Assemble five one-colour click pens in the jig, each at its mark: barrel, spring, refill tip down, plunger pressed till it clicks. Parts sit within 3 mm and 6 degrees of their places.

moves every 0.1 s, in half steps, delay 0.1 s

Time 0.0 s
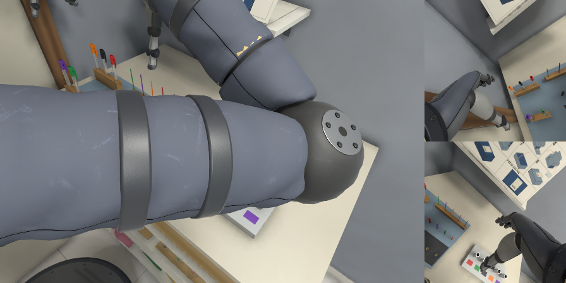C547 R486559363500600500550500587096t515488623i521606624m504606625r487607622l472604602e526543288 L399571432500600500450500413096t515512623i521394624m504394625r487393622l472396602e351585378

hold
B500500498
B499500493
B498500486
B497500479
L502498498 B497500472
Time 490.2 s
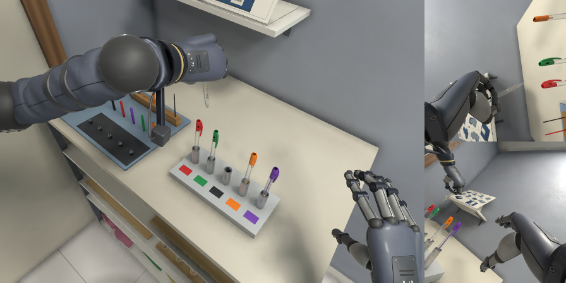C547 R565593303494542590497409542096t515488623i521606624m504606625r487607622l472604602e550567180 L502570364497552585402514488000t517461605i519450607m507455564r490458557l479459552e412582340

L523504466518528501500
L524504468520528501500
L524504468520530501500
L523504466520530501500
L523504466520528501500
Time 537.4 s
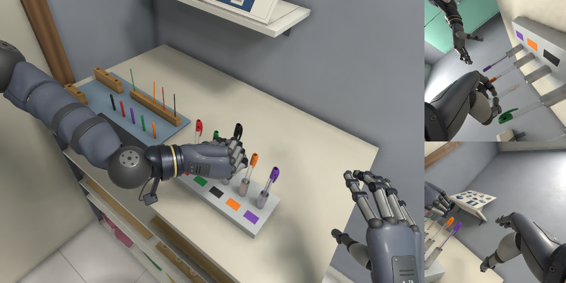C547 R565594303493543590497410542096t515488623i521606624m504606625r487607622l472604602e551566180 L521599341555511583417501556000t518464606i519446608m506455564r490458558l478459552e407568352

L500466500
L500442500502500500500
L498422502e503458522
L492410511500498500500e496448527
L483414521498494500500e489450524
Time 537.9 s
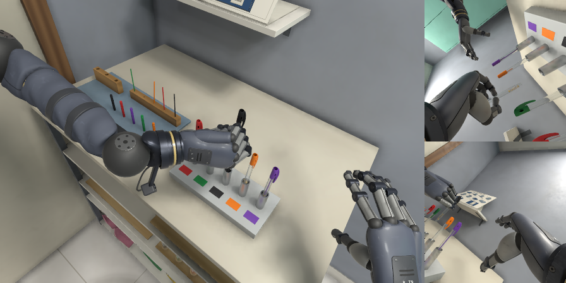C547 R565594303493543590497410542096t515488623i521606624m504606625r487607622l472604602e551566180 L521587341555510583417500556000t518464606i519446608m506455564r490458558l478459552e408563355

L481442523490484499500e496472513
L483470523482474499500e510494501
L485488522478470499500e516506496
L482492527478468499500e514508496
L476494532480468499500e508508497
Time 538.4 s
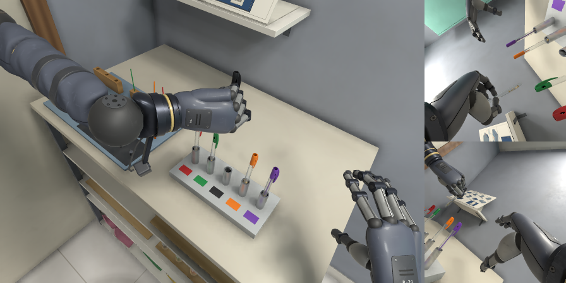C547 R565593303493543590497410542096t515488623i521606624m504606625r487607622l472604602e551566180 L516574347541520589409506541000t518464606i519446608m506455564r490458558l478459552e408557358

L475494534479468497500e506506497
L473494536477468497500
L473496536478468499500
L473496538478468499500
L475494538478470499500
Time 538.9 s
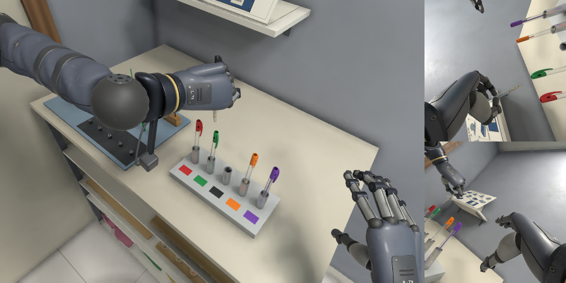C547 R565593303493543590497410542096t515488623i521606624m504606625r487607622l472604602e551566180 L508573356515539591401513511000t518464606i519446608m506455564r490458558l478459552e409558357

L473494538478470499500
L473494538480468499500
L473496538480468499500
L473496538478468499500e503492504
L471496539478470499500
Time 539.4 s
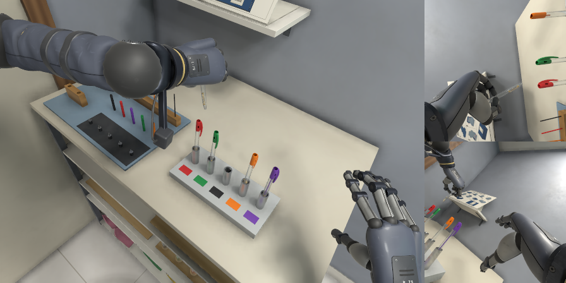C547 R565593303493543590497410542096t515488623i521606624m504606625r487607622l472604602e551566180 L500573366490556582403513480000t518464606i519446608m506455564r490458558l478459552e410558357

L472496541480470499500
L470498543478468499500
L470500545478468499500
L468502545477468497500
L468504545479470497500
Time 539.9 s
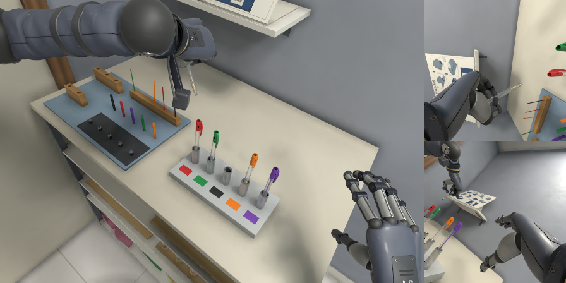C547 R565594303493543590497410542096t515488623i521606624m504606625r487607622l472604602e551566180 L492573377470572562413506451000t518464606i519446608m506455564r490458558l478459552e411557358

L466504545485470494500
L466506543492470487500t499496499i501505497
L466506541495470482500
L466508541497468482500e478504501
L466510541499468482500
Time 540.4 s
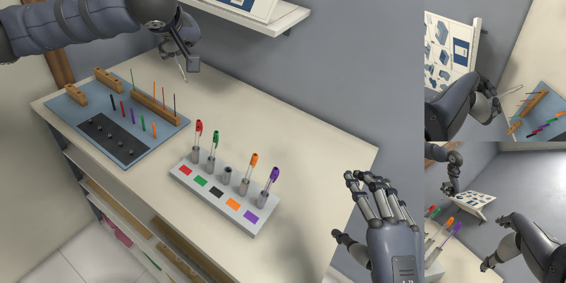C547 R565594303493543590497410542096t515488623i521606624m504606625r487607622l472604602e551566180 L482575389462583541433506426000t516464607i519447608m506455564r490458558l478459552e406558358

L464512544499470482500
L464514546499470482500
L462514546499470482500
L460516546499468482500
L460516546499468482500
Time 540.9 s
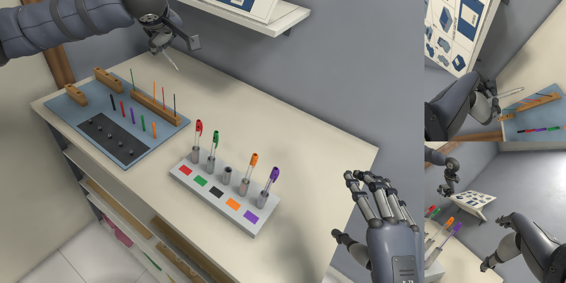C547 R565594303493543590497410542096t515488623i521606624m504606625r487607622l472604602e551566180 L473578399466589531456514411000t516464607i519447608m506456564r490458558l478459552e401560357

L460516546499470480500
L460516546497470480500
L460516546497470482500e484502498
L462516544499470482500e486502498
L462516544499470482500t502496498e488502498
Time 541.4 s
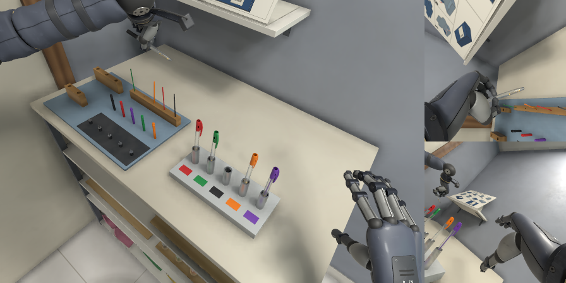C547 R565593303493543590497410542096t515488623i521606624m504606625r487607622l472604602e551566180 L463583412475595520486517402000t516464607i519447608m506456564r490458558l478459552e396562356

L460516544499470482500
L460516544499470482500
L462516544497470482500
L462516544497470482500
L462516544499470482500
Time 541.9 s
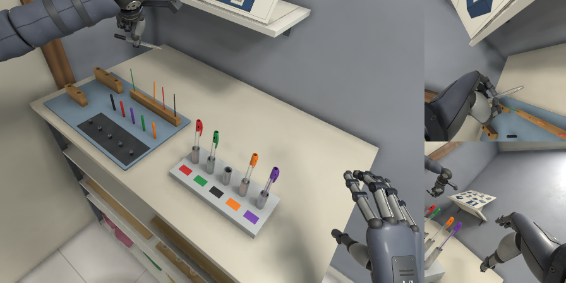C547 R565594303493543590497410542096t515488623i521606624m504606625r487607622l472604602e551566180 L453588423487598513517515403000t517464607i519447608m506456564r490458558l478459552e394563356

L462516544499470482500
L462516542499470482500
L463516538499470482500
L466516533497470482500
L476516528497472482500
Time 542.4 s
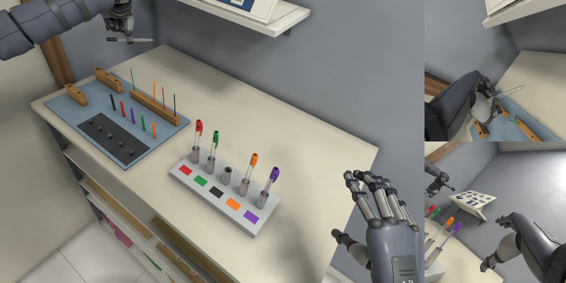C547 R565594303493543590497410542096t515488623i521606624m504606625r487607622l472604602e551566180 L443593436503600509548507413000t517464607i519447608m506456564r490458558l478459552e395564355

L481520523500474484500
L477544526501482490500
L472570530501490494500
L479586523e503512493
L491586509
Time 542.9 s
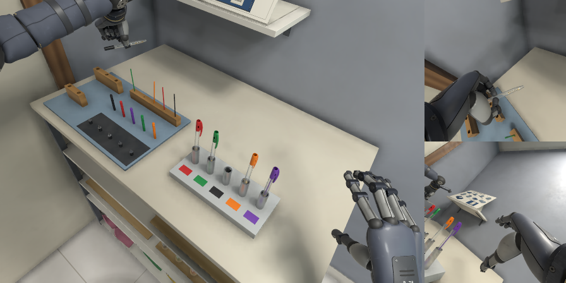C547 R565594303493543590497410542096t515488623i521606624m504606625r487607622l472604602e551566180 L437602442512599509562500422000t517464607i519447608m506456564r490458558l478459552e397565355

L498568500
L502544498
L500520500
hold
L500500500
